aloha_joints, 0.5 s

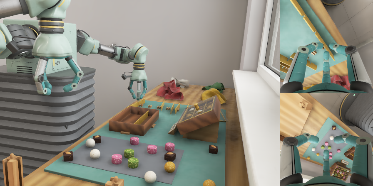R joints 121 84 -97 124 -125 137 81, 318 -420 231, 0 1 -100, 0 100 1, 44, tips 0 -30 132, 26 15 132, -26 15 132. L joints 58 62 -59 129 123 -124 93, 371 300 58, 0 0 -100, -98 21 0, 21, tips 0 18 146, 16 -9 147, -16 -9 147. Torso joints 319. Base. Camera 676 -999 384, -22 95 -22, 97 23 4
[1.007, 1.086, -1.037, 2.249, 2.144, -2.172, 1.624, 0.14, 0.000, 0.018, 0.146, 0.016, -0.009, 0.147, -0.016, -0.009, 0.147, 2.110, 1.464, -1.690, 2.164, -2.182, 2.387, 1.412, 0.31, 0.000, -0.030, 0.132, 0.026, 0.015, 0.132, -0.026, 0.015, 0.132, 0.319, 0.000, 0.000, 0.000]

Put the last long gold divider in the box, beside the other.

[1.064, 1.007, -1.099, 2.254, 2.155, -2.195, 1.726, 0.14, 0.000, 0.018, 0.146, 0.016, -0.009, 0.147, -0.015, -0.010, 0.147, 2.110, 1.464, -1.690, 2.165, -2.182, 2.387, 1.412, 0.31, 0.000, -0.031, 0.133, 0.026, 0.015, 0.132, -0.026, 0.015, 0.132, 0.319, 0.000, 0.000, 0.000]
